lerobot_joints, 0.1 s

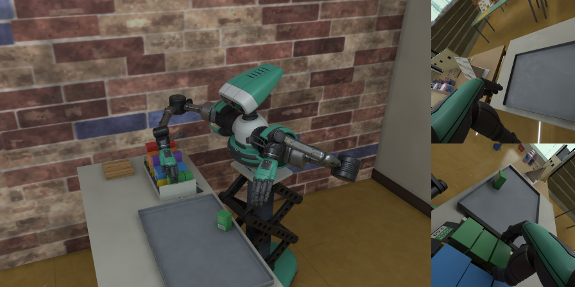R joints 106 67 -98 121 109 -57 -34, 416 -132 928, 1 -4 -100, 14 99 -4, 46, tips 15 15 124, 23 76 125, 6 75 125, -10 43 56, -22 42 51. L joints 108 117 -59 144 88 -95 53, 299 402 1086, -1 1 -100, -87 -50 0, 96, tips 15 12 123, 21 -106 124, 4 -106 125, -13 -107 122, -28 -104 102. Torso joints 214. Base. Camera 1098 1378 1914, -47 -76 -44, -85 53 0
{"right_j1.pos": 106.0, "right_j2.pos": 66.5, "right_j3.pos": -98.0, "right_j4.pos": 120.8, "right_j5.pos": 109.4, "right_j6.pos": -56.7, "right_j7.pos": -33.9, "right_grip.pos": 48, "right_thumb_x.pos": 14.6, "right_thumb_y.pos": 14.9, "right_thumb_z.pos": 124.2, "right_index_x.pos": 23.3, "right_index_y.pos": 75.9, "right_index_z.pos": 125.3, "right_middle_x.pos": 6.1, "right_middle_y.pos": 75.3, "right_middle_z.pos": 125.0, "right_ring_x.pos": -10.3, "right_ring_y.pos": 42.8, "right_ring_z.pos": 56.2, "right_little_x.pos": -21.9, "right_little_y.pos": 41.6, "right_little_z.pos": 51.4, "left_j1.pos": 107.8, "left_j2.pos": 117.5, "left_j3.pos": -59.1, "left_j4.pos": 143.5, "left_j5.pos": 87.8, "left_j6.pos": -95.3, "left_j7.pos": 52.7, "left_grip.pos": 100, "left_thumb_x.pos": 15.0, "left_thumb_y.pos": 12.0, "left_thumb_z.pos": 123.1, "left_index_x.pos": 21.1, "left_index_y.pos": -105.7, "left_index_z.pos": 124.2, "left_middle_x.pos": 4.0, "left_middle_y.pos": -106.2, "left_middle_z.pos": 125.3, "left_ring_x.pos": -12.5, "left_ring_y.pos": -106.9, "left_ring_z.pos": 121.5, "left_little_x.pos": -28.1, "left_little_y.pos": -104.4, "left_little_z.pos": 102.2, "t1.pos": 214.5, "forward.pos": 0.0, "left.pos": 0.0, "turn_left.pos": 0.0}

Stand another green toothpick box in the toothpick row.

{"right_j1.pos": 106.0, "right_j2.pos": 66.5, "right_j3.pos": -98.0, "right_j4.pos": 120.8, "right_j5.pos": 109.3, "right_j6.pos": -56.7, "right_j7.pos": -33.9, "right_grip.pos": 49, "right_thumb_x.pos": 14.6, "right_thumb_y.pos": 13.8, "right_thumb_z.pos": 124.2, "right_index_x.pos": 23.2, "right_index_y.pos": 76.9, "right_index_z.pos": 125.4, "right_middle_x.pos": 6.1, "right_middle_y.pos": 76.3, "right_middle_z.pos": 125.0, "right_ring_x.pos": -10.6, "right_ring_y.pos": 42.4, "right_ring_z.pos": 55.7, "right_little_x.pos": -21.4, "right_little_y.pos": 41.1, "right_little_z.pos": 51.8, "left_j1.pos": 107.7, "left_j2.pos": 117.4, "left_j3.pos": -59.1, "left_j4.pos": 143.5, "left_j5.pos": 87.8, "left_j6.pos": -95.3, "left_j7.pos": 52.7, "left_grip.pos": 100, "left_thumb_x.pos": 15.0, "left_thumb_y.pos": 12.0, "left_thumb_z.pos": 123.1, "left_index_x.pos": 21.1, "left_index_y.pos": -105.7, "left_index_z.pos": 124.2, "left_middle_x.pos": 4.0, "left_middle_y.pos": -106.2, "left_middle_z.pos": 125.3, "left_ring_x.pos": -12.5, "left_ring_y.pos": -106.9, "left_ring_z.pos": 121.5, "left_little_x.pos": -28.1, "left_little_y.pos": -104.4, "left_little_z.pos": 102.2, "t1.pos": 214.4, "forward.pos": 0.0, "left.pos": 0.1, "turn_left.pos": 0.0}
